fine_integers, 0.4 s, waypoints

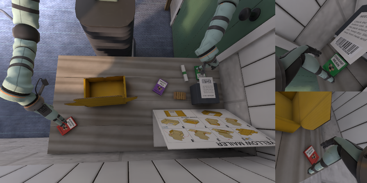R 652 -191 859, 12 -13 -98, 71 71 0, 79, tips 13 -7 104, 18 85 106, 3 85 106. L 392 556 820, 0 0 -100, 7 -100 0, 80, tips 13 7 104, 18 -86 105, 4 -86 106. Base. Camera 671 124 1500, -20 7 -98, 1 100 7
65198,-19052,85885,11402,27519,-1045,7941,1286,-708,10429,1770,8456,10574,347,8531,10557,39209,55611,82038,-31389,-1111,60,8031,1264,714,10429,1757,-8598,10530,368,-8556,10556,0,0,0

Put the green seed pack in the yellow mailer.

69517,-17766,82225,13007,26821,-1173,7968,1284,-732,10462,1768,8436,10568,346,8551,10555,39206,55604,82101,-31421,-1108,96,8036,1275,659,10476,1752,-8598,10548,371,-8518,10552,72,9,0
